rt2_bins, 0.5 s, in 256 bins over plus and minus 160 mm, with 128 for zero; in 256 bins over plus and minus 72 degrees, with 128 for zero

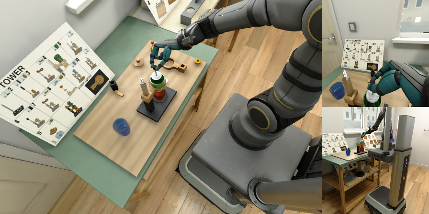R 432 52 995, 0 71 -71, 100 0 0, 2, tips 13 29 104, 13 50 105, 5 38 53. Base. Camera 137 320 1486, 33 -29 -90, -77 -64 -8

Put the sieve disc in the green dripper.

0 127 129 98 128 128 128 254 128 128 128 128 128 128 128 128 128 128 128 128
